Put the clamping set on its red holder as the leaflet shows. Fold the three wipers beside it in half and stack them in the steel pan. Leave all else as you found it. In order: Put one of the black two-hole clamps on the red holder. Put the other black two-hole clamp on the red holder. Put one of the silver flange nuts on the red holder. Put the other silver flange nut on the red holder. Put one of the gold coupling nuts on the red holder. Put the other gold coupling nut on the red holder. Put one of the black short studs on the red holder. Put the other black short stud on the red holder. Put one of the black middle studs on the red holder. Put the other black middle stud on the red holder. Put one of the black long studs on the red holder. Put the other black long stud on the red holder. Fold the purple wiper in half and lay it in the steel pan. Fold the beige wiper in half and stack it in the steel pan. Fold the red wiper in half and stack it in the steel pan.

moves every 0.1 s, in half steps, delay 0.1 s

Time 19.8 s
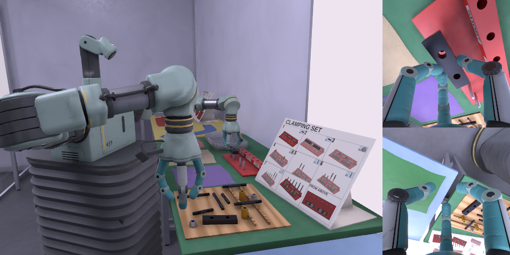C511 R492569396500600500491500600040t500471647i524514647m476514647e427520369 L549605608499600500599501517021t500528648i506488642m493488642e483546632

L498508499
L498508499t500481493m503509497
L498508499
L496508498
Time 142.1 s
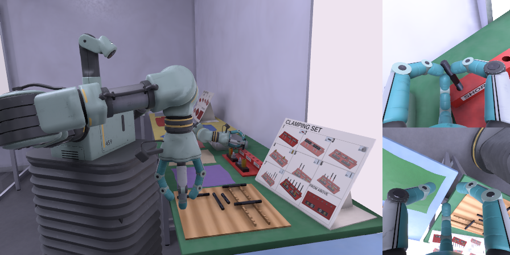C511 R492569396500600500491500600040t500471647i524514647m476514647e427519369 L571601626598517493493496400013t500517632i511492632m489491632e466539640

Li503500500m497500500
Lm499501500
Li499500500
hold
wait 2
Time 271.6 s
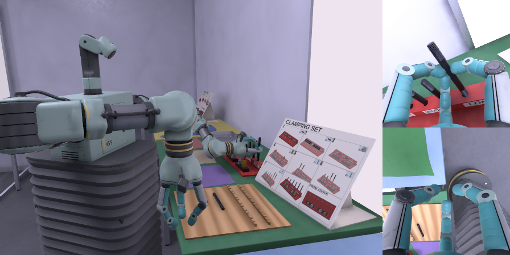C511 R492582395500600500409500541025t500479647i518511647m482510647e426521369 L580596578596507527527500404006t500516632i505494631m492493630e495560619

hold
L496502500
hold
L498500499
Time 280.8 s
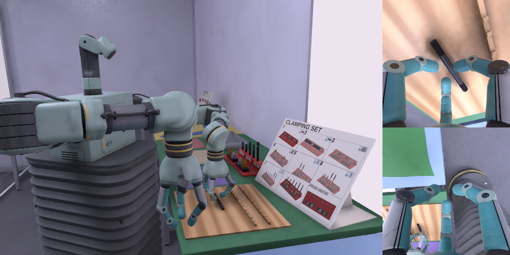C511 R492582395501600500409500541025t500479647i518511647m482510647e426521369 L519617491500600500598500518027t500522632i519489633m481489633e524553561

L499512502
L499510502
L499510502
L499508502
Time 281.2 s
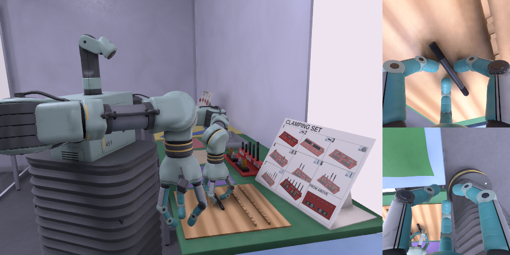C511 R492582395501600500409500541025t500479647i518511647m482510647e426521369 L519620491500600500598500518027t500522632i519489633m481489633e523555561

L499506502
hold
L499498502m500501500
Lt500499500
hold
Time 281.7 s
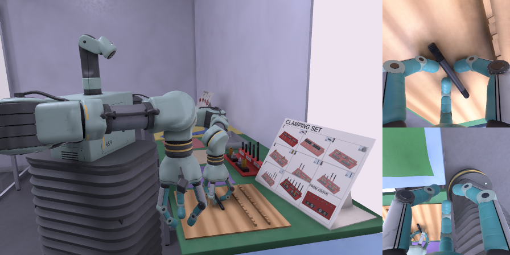C511 R492582395501600500409500541025t500479647i518511647m482510647e426521369 L519621491500600500598500518027t500522632i518489633m481489632e523556561

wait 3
Lt500496500i496503500m504502500
hold
Lt500496500i496503500m504502500
L496500503t500496500i496502500m504502500
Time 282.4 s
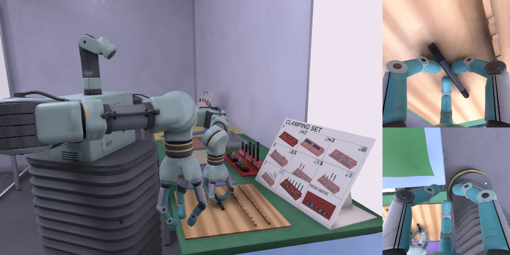C511 R492582395501600500409500541025t500479647i518511647m482510647e426521369 L519621491500600500598500518019t500518632i515491633m484491632e523555561

Lt500501500i496502500m504502500
Li496502500m504502500
Li496503500m499500500
L499500502i496503500m499499500
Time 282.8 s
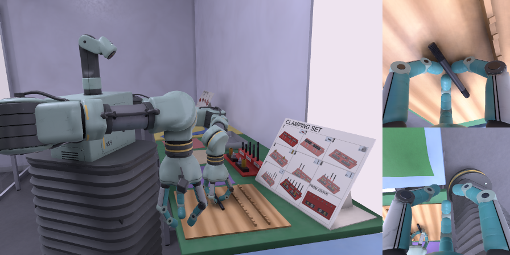C511 R492582395501600500409500541025t500479647i518511647m482510647e426521369 L519621491500600500598500518015t500518633i512493633m487493633e523555561

Li496503500m498499500
Li496503500
Li498502500
Lt500497499i498502498m503502498
Lt500495497i496503496m506504496
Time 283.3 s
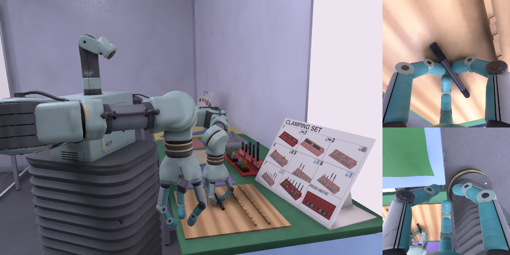C511 R492582395501600500409500541025t500479647i518511647m482510647e426521369 L519621491500600500598500518014t500519633i508495633m486492633e523555561

Lt500493496i494504494m508505495
L499498502t500494497i495505495m505503497
Lt500494498i496505497
L499498502i496504497m503503498
hold
L499500502
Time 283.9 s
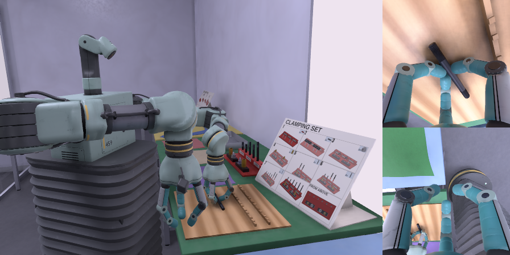C511 R492582395501600500409500541025t500479647i518511647m482510647e426521369 L519621491500600500598500518007t500517632i505494631m492494630e523556561

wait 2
L499498502t500493496i494506495m505505496
L497496501t500492496i493507494m506505496
L497494501t500491496i492507494m507505496
L496492503
L498488504
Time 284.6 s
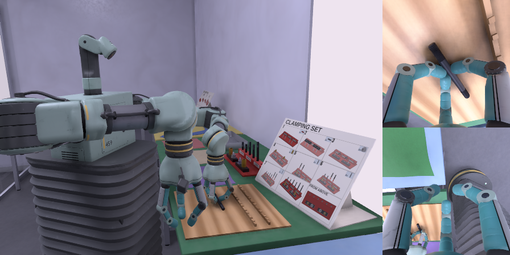C511 R492582395501600500409500541025t500479647i518511647m482510647e426521369 L519621491500600500598500518006t500517632i505494631m492494630e523555561

L498486504
L499486502
L499486502
L499486502
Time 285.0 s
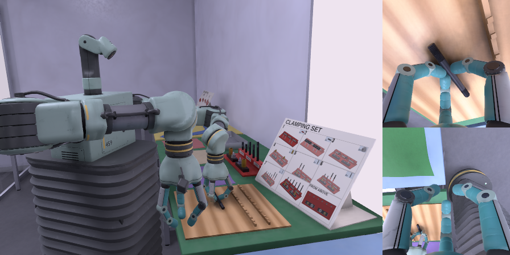C511 R492582395501600500409500541025t500479647i518511647m482510647e426521369 L519619491500600500598500518006t500516633i505494631m492493631e523554561

L499486502
L499488502
L499490502
L499492502
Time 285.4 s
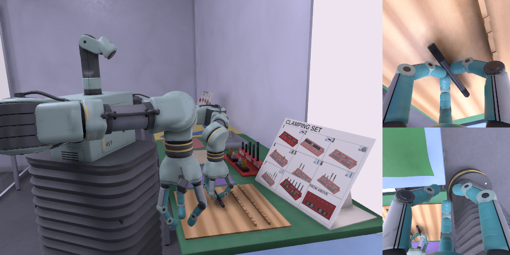C511 R492582395501600500409500541025t500479647i518511647m482510647e426521369 L519617491500600500598500518006t500516633i505494631m492493631e524553561

L499492502
hold
hold
hold
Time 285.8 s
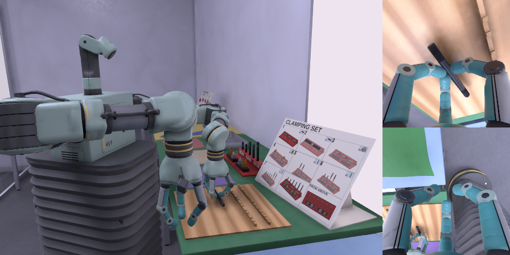C511 R492582395501600500409500541025t500479647i518511647m482510647e426521369 L519616491500600500598500518006t500516633i505494631m492493631e524552561

L500486504
L501472507
L503454511
L504442514
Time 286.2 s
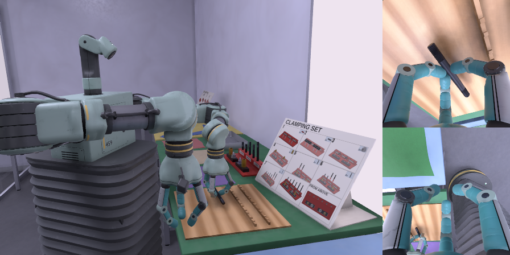C511 R492582395501600500409500541025t500479647i518511647m482510647e426521369 L519614492500600500598500518006t500516633i505494631m492493631e524551561

L507432517
L508426523498502499500
L516432533498510499500
L522442543500522500500
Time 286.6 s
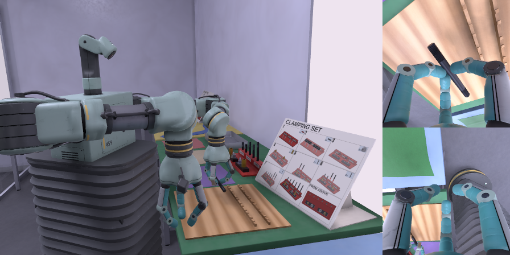C511 R492582395501600500409500541025t500479647i518511647m482510647e426521369 L521603494500600500599500517006t500516633i505494631m492493631e524543564

L529460549499530502500
L528472551499536502500
L527484548500538500500
L526486545501540498500
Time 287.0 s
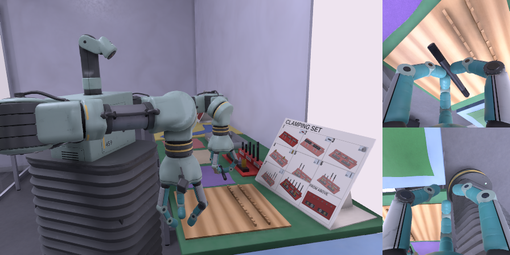C511 R492582395501600500409500541025t500479647i518511647m482510647e426521369 L525596502500600499600500500006t500516633i505494631m492493631e523539572

L524488540501540498500
L522488539501540498500
L519490537503540499500
L520488535504540497500
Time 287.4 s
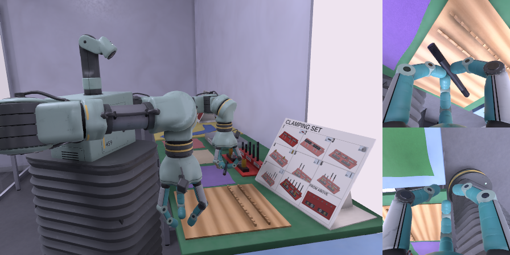C511 R492582395501600500409500541025t500479647i518511647m482510647e426521369 L530595509500600500597500476006t500516633i505494631m492493631e522540578

L519490533506538497500
L519490533506538497500
L517490532509538496500
L515490531510538494500
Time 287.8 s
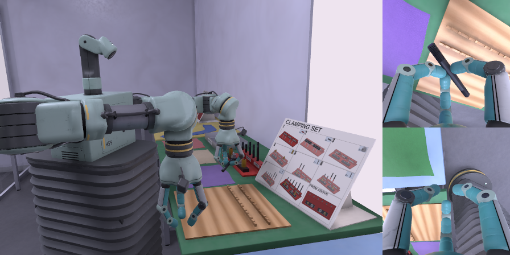C511 R492582395501600500409500541025t500479647i518511647m482510647e426521369 L533594515502600503589499454006t500516633i505494631m492493631e521541582

L516490529511538492500
L516490529510536489500
L516488529511536488500e497508510
L515490528512536486500e497510505
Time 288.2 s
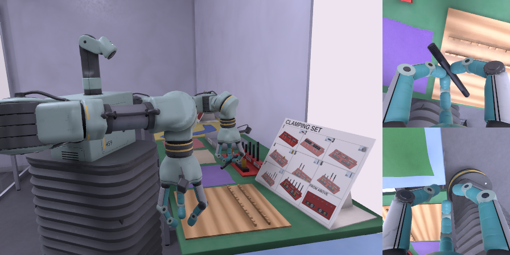C511 R492582395501600500409500541025t500479647i518511647m482510647e426521369 L536593519507599507578499437006t500516633i505494631m492493631e520541584

L515490528514536487500
L516490526513534484500
L515490528513532484500
L515490528512532481500
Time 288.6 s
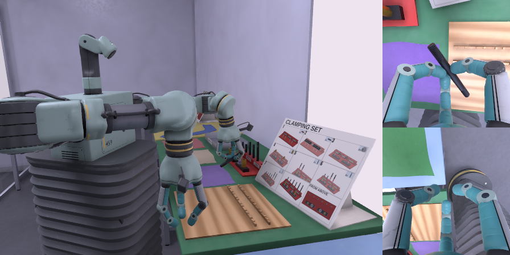C511 R492582395501600500409500541025t500479647i518511647m482510647e426521369 L540591525519597513561499421006t500516633i505494631m492493631e519542586

L515490528513532480500
L515490528511532479500
L514490530511530479500
L514490530510530476500
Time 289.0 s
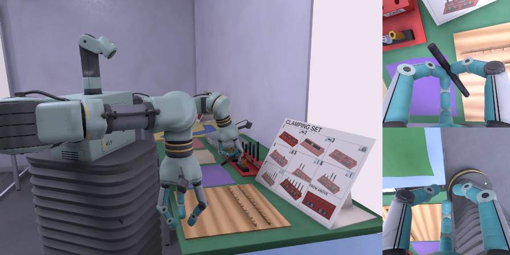C511 R492582395500600500409500541025t500479647i518511647m482510647e426521369 L543590529532593515545499411006t500516633i505494631m492493631e518543590

L515490531509528473500
L517490532510528472500
L519490533509524471500
L518492534510522469500
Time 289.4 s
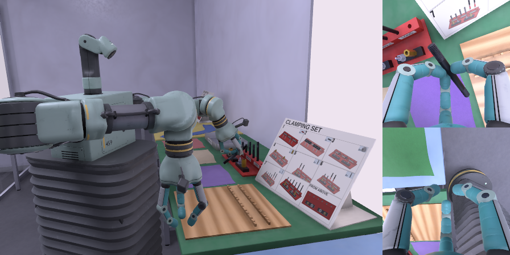C511 R492582395501600500409500541025t500479647i518511647m482510647e426521369 L547588534549586513529499404006t500516633i504494631m492493631e515547595

L520492535509518466500
L520490535508514463500
L522490536506510463500e470546536
L522488539507508461500
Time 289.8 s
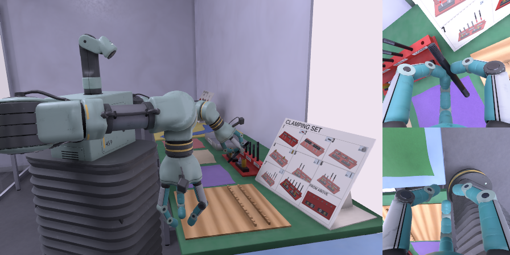C511 R492582395501600500409500541025t500479647i518511647m482510647e426521369 L551587540566574512518499402006t500516633i504494631m492493631e510553602

L524488540507504461500
L524488540507502461500
L525488538505500460500
L527488539505500460500
